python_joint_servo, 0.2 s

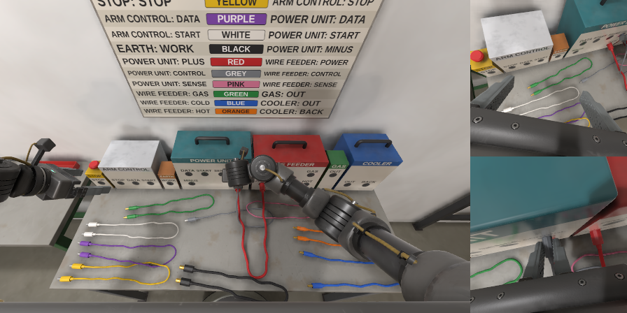R joints 38 4 -56 80 -45 -77 100, 569 -12 133, 50 -1 -87, -1 -100 1, 15. L joints 3 76 -4 127 -62 -15 91, 440 416 315, 50 -28 -82, -48 -88 0, 110. Torso joints 931. Base. Head 0 51. Camera 126 1 821, 62 0 -78, 0 -100 0
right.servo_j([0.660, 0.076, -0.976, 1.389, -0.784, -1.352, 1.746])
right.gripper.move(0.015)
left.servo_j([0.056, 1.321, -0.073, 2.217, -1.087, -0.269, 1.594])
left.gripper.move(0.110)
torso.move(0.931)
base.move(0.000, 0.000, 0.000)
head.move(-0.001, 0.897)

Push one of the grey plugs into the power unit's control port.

right.servo_j([0.664, 0.079, -0.988, 1.391, -0.774, -1.348, 1.747])
right.gripper.move(0.030)
left.servo_j([0.053, 1.322, -0.071, 2.218, -1.085, -0.269, 1.593])
head.move(-0.001, 0.896)
